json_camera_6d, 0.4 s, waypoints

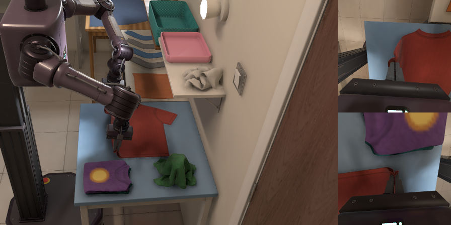R -239 160 1607, -23 77 60, -96 -10 -25, 4. L -294 -56 1757, -24 77 60, 96 10 25, 2. Base. Camera 1203, 9 -77 -63
{"right": {"position": [-0.239, 0.160, 1.607], "rotation": [0.135, 0.635, -0.760, -0.963, -0.097, -0.252], "gripper": 0.004}, "left": {"position": [-0.294, -0.056, 1.757], "rotation": [-0.134, -0.635, 0.761, 0.962, 0.101, 0.253], "gripper": 0.002}, "base": [0.000, 0.000, 0.000]}

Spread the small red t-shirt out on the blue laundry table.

{"right": {"position": [-0.226, 0.159, 1.608], "rotation": [0.135, 0.634, -0.761, -0.944, -0.150, -0.293], "gripper": 0.005}, "left": {"position": [-0.247, -0.061, 1.762], "rotation": [-0.135, -0.633, 0.762, 0.944, 0.151, 0.293], "gripper": 0.000}, "base": [0.000, 0.000, 0.000]}
